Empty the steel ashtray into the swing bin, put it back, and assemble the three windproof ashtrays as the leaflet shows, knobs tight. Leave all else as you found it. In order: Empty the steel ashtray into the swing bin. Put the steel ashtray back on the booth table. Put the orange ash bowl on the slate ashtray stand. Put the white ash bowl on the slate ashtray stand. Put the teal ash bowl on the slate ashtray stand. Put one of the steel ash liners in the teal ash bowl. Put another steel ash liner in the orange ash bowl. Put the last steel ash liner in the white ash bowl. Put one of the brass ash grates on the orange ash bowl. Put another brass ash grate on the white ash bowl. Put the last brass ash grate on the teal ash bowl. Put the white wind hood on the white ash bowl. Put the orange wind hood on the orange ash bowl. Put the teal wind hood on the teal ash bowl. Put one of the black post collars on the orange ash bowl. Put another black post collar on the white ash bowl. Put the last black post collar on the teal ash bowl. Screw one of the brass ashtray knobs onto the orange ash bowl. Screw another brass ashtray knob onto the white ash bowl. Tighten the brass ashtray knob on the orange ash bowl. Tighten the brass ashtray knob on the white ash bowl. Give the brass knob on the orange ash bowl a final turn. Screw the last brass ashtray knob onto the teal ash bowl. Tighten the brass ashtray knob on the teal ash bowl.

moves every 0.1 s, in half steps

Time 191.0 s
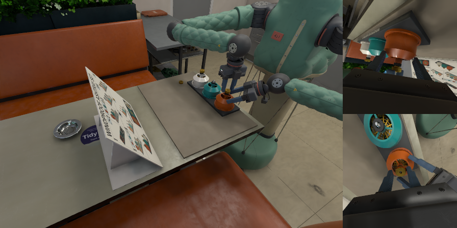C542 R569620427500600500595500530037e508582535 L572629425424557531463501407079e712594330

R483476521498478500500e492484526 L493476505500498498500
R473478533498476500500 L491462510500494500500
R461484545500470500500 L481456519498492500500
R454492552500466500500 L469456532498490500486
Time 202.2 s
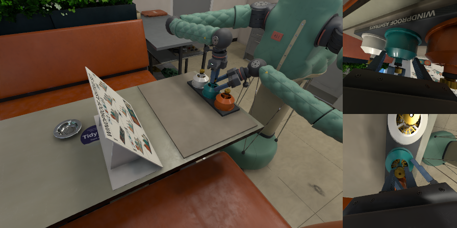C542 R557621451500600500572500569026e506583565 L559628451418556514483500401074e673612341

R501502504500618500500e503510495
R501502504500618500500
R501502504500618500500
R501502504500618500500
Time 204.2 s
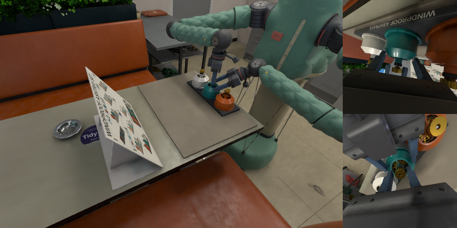C542 R557623451500600500482500402037e506589564 L559628451419556514483500401074e674612340

R502496502500388500500
R500496502500386500500e500490498
R502498500500386500500
R500498500502386500500
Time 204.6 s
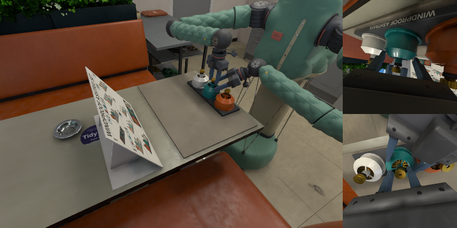C542 R557622452500600500550500413037e506587565 L559628451419556514483500401074e674612341

R502500502502384500500
R502498502500384500500e498490500
R502498502500386500500
R500496500500388500500
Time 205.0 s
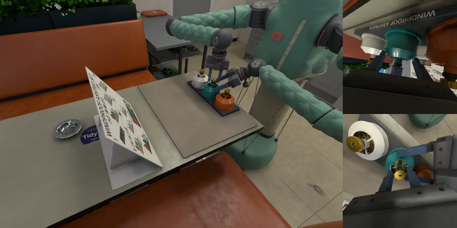C542 R557622452500600500599500488037e506585565 L559628451419556514483500401074e674612340

R500498500500386500500
R500498502500388500500
R502498502500386500500e500492498
R502498502500388500500
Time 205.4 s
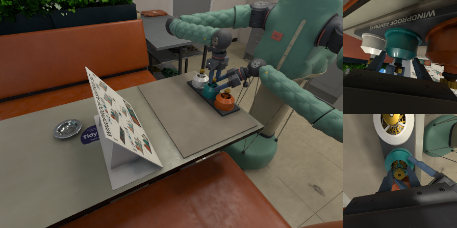C542 R557622451500600500578500563037e506583565 L559628451419556514483500401074e674612340

R500498500500384500500
R500498502500384500500
R500498500500386500500e498492500
R502498502500386500500
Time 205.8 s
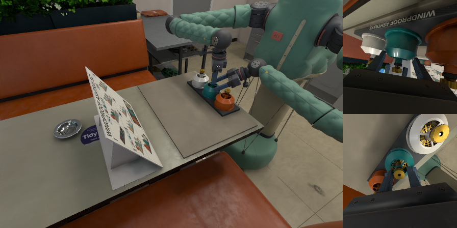C542 R557623451500600500507500600037e505582565 L559628451419556514483500401074e674612340

R502498502500388500500
R502498502500386500500
R500498500500388500500
R500498500500388500500e501492494
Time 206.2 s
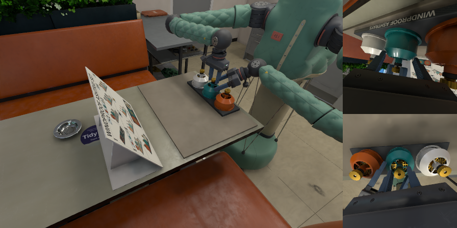C542 R557623451500600500433500574037e505581565 L559628451419556514483500401074e674612340

R502498502500388500500
R502496502500384500500
R502498502500390500481
R500498500500404500500
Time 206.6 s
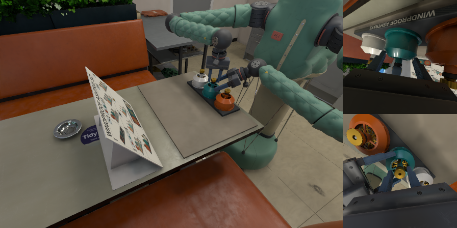C542 R557622451500600500400500503037e505579565 L559628451419556514483500401074e674612341

R500498502500426500500e500494498
R500498502500458500500
R502498502
hold
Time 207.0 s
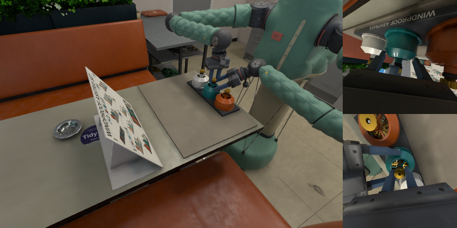C542 R557622451500600500403500477027e505578565 L559628451419556514483500401074e674612340

hold
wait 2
R502500502500526500500
R502500502500556500500
R502502502500586500500
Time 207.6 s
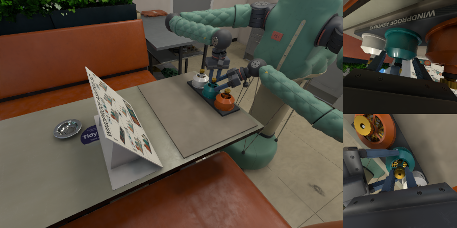C542 R557623451500600500400500495027e505579565 L559628451419556514483500401074e674612340

R502502502500606500500
R502502502500614500500e502512498
R500502502500616500500
R500502502500614500500
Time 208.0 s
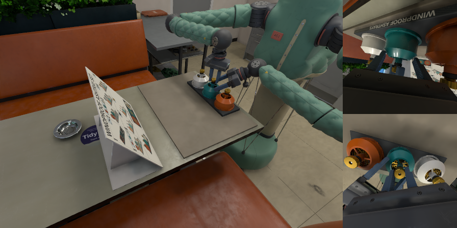C542 R557623451500600500424500565027e505580565 L559628451419556514483500401074e674612341

R500502502500616502500e500508498
R500502502500614502500
R500502502500618500500
R500502502500618500500
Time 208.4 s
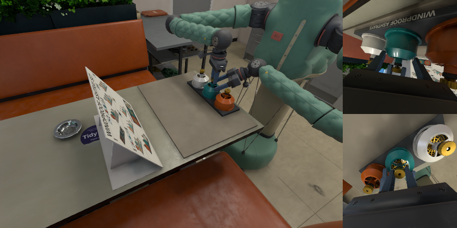C542 R557623451500600500496500600027e505582565 L559628451418556514483501401074e673612341

R501502504500616500500
R501502504500614500500e502506498
R501502504502616500500
R501502504502618500500
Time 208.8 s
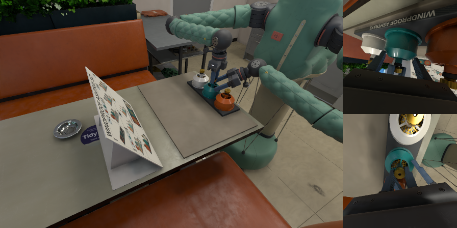C542 R557623451500600500569500572027e506583565 L559628451418556514483501401074e673612341

R501502504500616500500
R501502504500614500500
R501502504502618500500
R501502506502616500500e502510498
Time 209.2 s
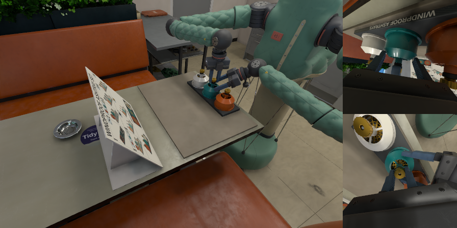C542 R557623451500600500600500498027e506586564 L559628451419556514483500401074e673612341

R501502506500614500500
R503502506500616500500
R503504504500616500500
R503504504500616498500e504514497
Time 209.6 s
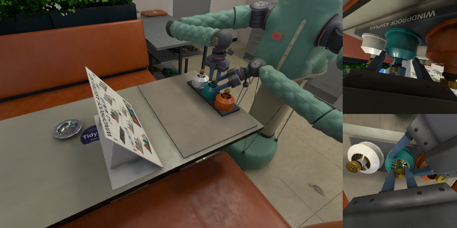C542 R557623451499600500575500433027e506587564 L559628451419556514483501401074e673612340

R503504504500614500500
R503504504500614500500
R503504504500618500500
R503504504500616500500e502516500
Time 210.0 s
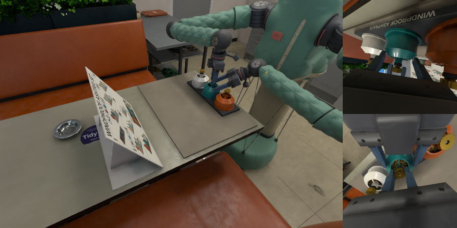C542 R557623451500600500493500400027e507589564 L559628451419556514483501401074e674612341

R503504504500612500500
R504504501500598500500
R504502501500572500510
R502502502500518500500
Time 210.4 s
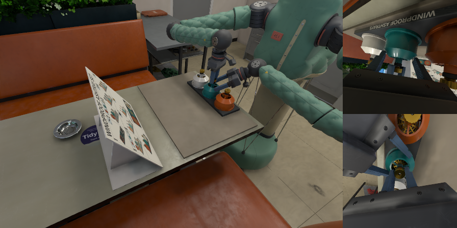C542 R557623451499600500436500423027e507591564 L559628451419556514483501401074e674612340

R502500502500462500500
R502496502500420500500e498490500
R502494502500400500500
R502496500500390500500
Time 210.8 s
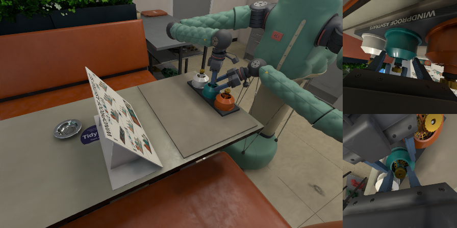C542 R557623452499600500472500404037e507590564 L559628451419556514483501401074e674612340

R502498500502386500500
R500496500502384500500e498490498
R500496502500388500500
R502498502500384498500
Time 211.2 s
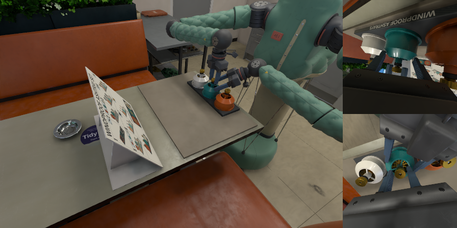C542 R557622451500600500550500414037e506587564 L559628451419556514483501401074e674612341

R502500502500386500500e498490500
R500498500500386500500
R500496500500388500500
R502498502500386500500
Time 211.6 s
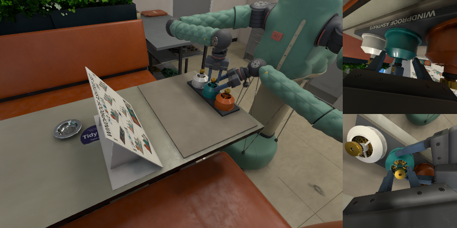C542 R557623451500600500597500477037e506585565 L559628451419556514483501401074e674612340

R502498502500386500500
R502498502500384500500
R500498500500386500500e498490500
R500498500500386500500
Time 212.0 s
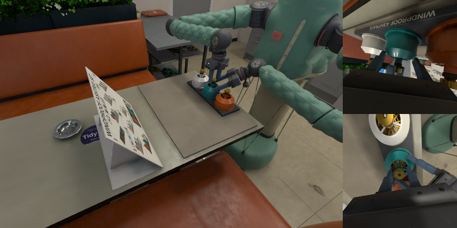C542 R557623451500600500583500556037e506584565 L559628451419556514483501401074e674612340

R500498502500388500500
R502498502500386500500
R502498502500384500500
R502498500500388500500e499492496
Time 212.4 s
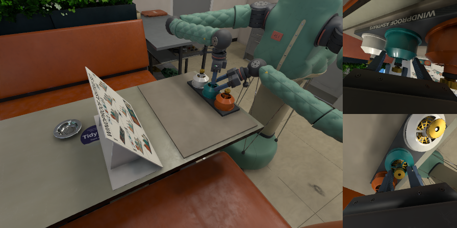C542 R557623452500600500516500599037e506583565 L559628451419556514483501401074e674612340

R500498502500388500500
R500496502500388500500
R502498502500384500500
R502498500500388500500e499496496
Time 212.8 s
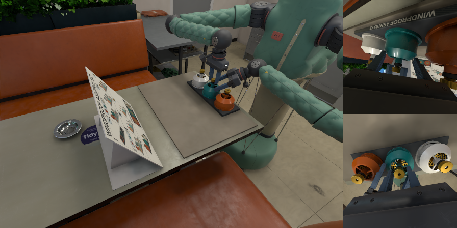C542 R557623452500600500441500581037e505581565 L559628451419556514483501401074e674612340

R502498500500384500500
R500498502500386500500
R502498502500388500481e500496498
R500498502500404500500
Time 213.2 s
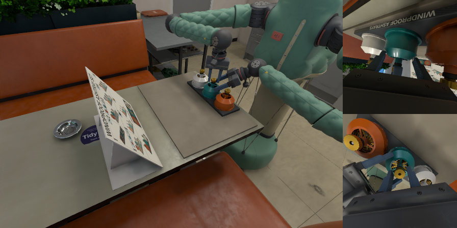C542 R557623452500600500401500512037e505580565 L559628451419556514483501401074e674612341

R502498502500426500500
R500498502500458500500
R502498502500482500500
hold
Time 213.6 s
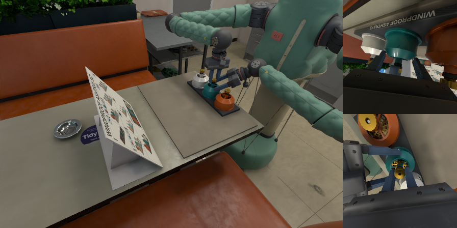C542 R557623452500600500403500477026e505579565 L559628451419556514483501401074e674612340

hold
hold
hold
R502500502500528500500
R502502502500558500500
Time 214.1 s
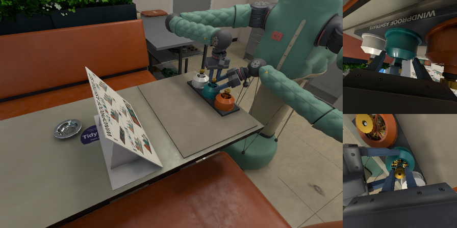C542 R557623452500600500401500483026e505579565 L559628451419556514483501401074e674612340

R502502502500586500500e501506496
R502502502500604500500
R502502500500614500500
R502502500500618500500
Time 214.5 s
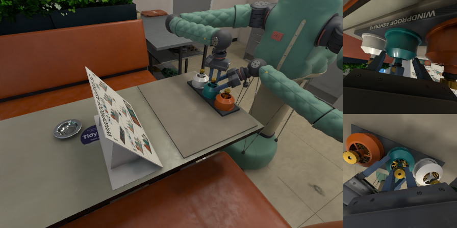C542 R557623451500600500419500558026e505580565 L559628451419556514483501401074e674612340

R500502502500616500500e502508498
R500502502500614500500
R500502502500618502500
R500502502500618502500
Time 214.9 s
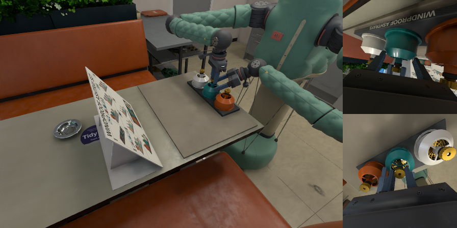C542 R557623451500600500486500599026e505581565 L559628451419556514483501401074e674612341

R500502502500616500500
R500502502500616500500
R500502502500618500500e502510498
R501502504500618500500
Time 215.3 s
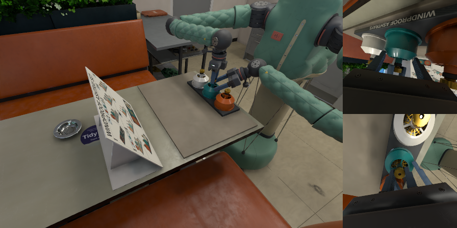C542 R557623451500600500562500578026e506584565 L559628451419556514483501401074e674612341

R501502504500616500500
R501502504500616500500
R501502504500616500500e503512495
R501504504502616500500
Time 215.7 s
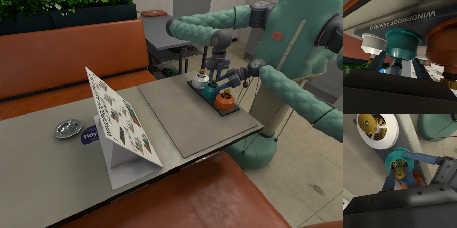C542 R557623451500600499598500519026e506585565 L559628451419556514483501401074e674612341

R501504504502616500500
R503504504500614500500
R503504504500614500500e503512495
R503504504500618500500
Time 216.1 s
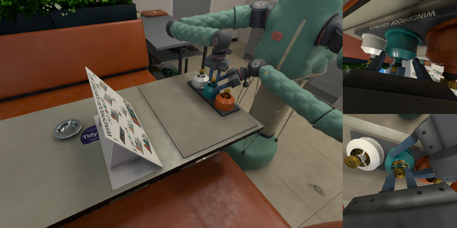C542 R557623451500600500575500434026e506587564 L559628451419556514483501401074e674612341

R503504504500618500500
R503504504502616500500
R503504504502614500500e502514498
R503504504500616500500
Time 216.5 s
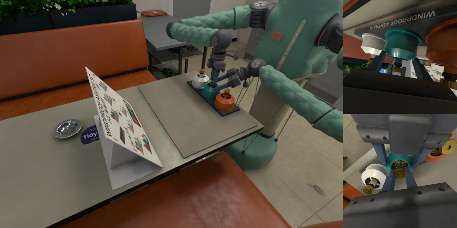C542 R557623451500600500504500400026e507590564 L559628451419556514483501401074e674612341

R505504503500616500500
R504504501500616500500
R504504501500596500500e503516495
R502502502500572500511
